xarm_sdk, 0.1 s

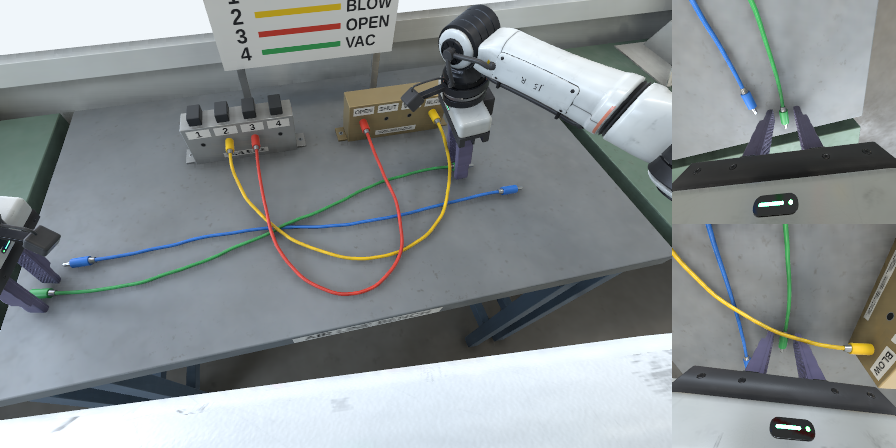R 561 -305 15, -1 -25 -97, 100 -3 0, 36. L 378 425 15, 2 25 -97, -100 6 0, 36. Base. Head -7 57. Camera 139 -8 500, 54 -6 -84, -12 -99 0
right.set_servo_cartesian([561.2, -304.8, 14.7, -179.8, 14.5, 88.4])
right.set_gripper_position(242)
left.set_servo_cartesian([378.5, 424.6, 14.7, -179.9, 14.5, -93.2])
left.set_gripper_position(242)
base.move(0.0, 0.0, 0.0)
head.move(-6.9, 57.3)

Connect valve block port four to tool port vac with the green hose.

right.set_servo_cartesian([561.3, -304.8, 13.7, -179.9, 14.5, 88.4])
right.set_gripper_position(3)
left.set_servo_cartesian([378.5, 424.6, 13.7, -179.8, 14.5, -93.4])
left.set_gripper_position(3)
base.move(-0.1, 0.0, 0.0)
head.move(-6.8, 57.2)
